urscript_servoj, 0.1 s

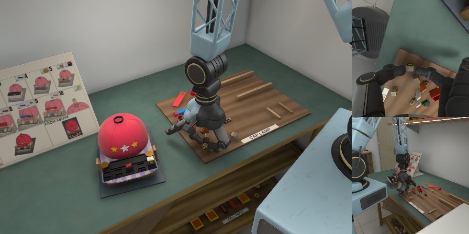R joints -1 31 1 141 -2 8 -1, 461 12 30, 0 0 -100, 100 8 0, 21, tips 0 -23 158, 30 124 157, 0 21 161, -30 124 157. Torso joints 553. Camera 77 481 656, 56 -52 -64, -71 -70 -6
servoj([-0.0132, 0.5432, 0.0170, 2.4606, -0.0415, 0.1384, -0.0125])
rq_move(220)
set_thumb([0.000, -0.023, 0.158])
set_index([0.030, 0.124, 0.157])
set_middle([0.000, 0.021, 0.161])
set_ring([-0.030, 0.124, 0.157])
set_torso([0.553])

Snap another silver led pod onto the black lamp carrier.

servoj([-0.0131, 0.5423, 0.0172, 2.4615, -0.0414, 0.1377, -0.0126])
rq_move(230)
set_thumb([0.000, -0.019, 0.158])
set_index([0.030, 0.124, 0.158])
set_middle([0.000, 0.017, 0.161])
set_ring([-0.030, 0.125, 0.158])
